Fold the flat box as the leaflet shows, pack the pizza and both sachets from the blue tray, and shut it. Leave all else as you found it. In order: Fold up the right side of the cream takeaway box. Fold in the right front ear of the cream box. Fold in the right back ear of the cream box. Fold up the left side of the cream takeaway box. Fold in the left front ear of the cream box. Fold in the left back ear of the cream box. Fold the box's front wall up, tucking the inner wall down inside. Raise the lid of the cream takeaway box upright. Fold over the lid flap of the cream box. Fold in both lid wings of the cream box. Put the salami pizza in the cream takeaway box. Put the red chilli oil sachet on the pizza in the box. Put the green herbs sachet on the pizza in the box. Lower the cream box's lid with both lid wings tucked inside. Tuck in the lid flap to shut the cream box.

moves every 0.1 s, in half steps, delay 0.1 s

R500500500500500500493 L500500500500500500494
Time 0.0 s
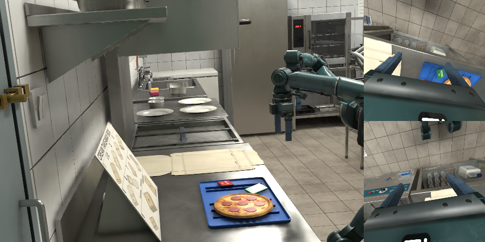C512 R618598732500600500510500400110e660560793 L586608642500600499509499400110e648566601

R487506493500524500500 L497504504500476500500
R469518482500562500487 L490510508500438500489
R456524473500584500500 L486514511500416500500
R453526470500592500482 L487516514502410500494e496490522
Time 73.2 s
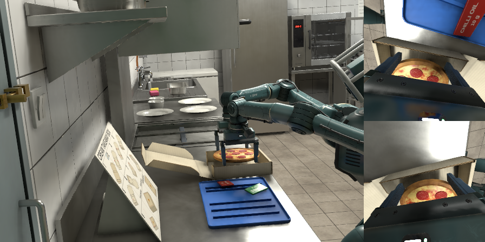C512 R544636691499600493600501507110e608581734 L548638652501600506400502494110e589580585

R507540487e493528507 L499538514
R506530489 L498528512
R505516493 L497516506
R505502497 L498502500
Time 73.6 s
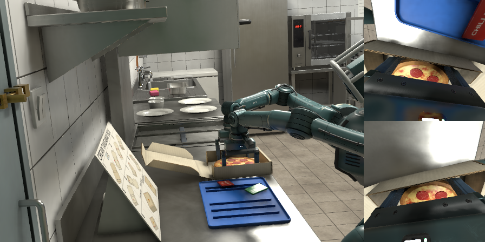C512 R544643691499600493600501507110e608585735 L548645652501600507400501494110e588583584

R503500505 L499498494
R502494511 L498490491
R500460508 L500456492
R498426502 L502422492500500500497
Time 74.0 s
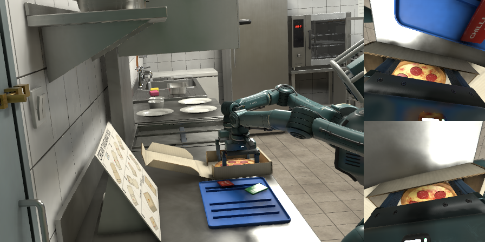C512 R545642693501600491600500508109e608586736 L548643650500600508400500492110e588582582

R496416489 L504414480500506500500
R492426476502498500489 L507430463500514500493
R486456448 L509462434498524502500
R480486423504500499484 L511488412498534502493e502470415
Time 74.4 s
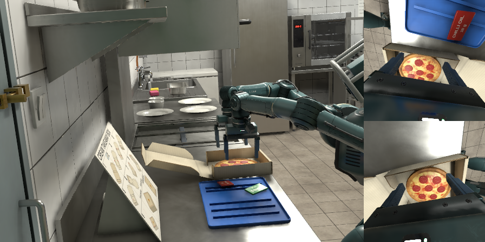C512 R543625689500600492600500509101e608580733 L549626644500600508400500500100e590574578

R478500412504500499500 L512500405498538502500e504478407
R478500412504498501492 L513502403496538501492
R478500412 L513502403496538501500
R478500412502500500491e460482431 L513502403496538499493
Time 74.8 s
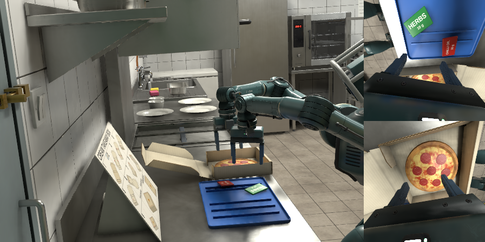C512 R538624667501600495600500510082e596575717 L552626620500600506405498532085e592569552

R478502414504500501500e463484428 L512502405496538499500
R478500412504498501492e464490424 L513502403496538501493
R478500412e466496422 L513502403496538501500
R478500412502500502491 L513502403496538501492
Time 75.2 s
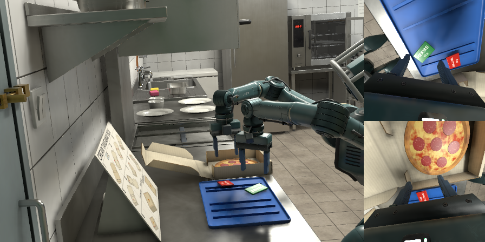C512 R534625650501600498599499510066e589572705 L554626601501600503416499555071e595570538

R480502415504500503500 L512502405498538502500
R482506415504498501500 L514502407498538502493
R489518420 L512502409496536501500
R497528432 L509502420496532501500
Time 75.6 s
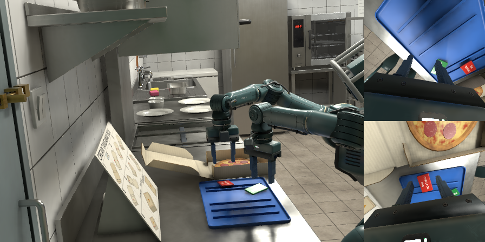C512 R530626631501600500599499511057e583573686 L557627580500600502436499577056e602574521

R500522459 L506500450498520500500
R500510482 L503500476498508500500
R499504496 L502500492498502500500
hold
